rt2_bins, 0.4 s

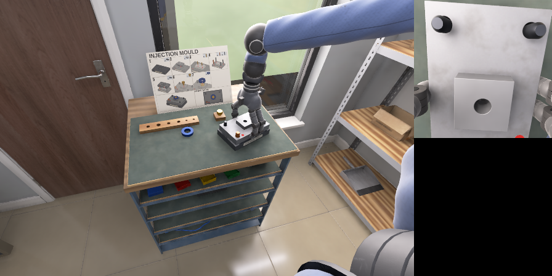R 714 -396 67, 0 0 -100, -96 -26 0, 113, tips 0 -68 177, 15 67 178, -15 67 178. Camera 136 -34 619, 69 -22 -69, -31 -95 0

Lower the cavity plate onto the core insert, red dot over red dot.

0 127 129 125 128 128 128 70 128 91 132 128 158 130 128 156 129
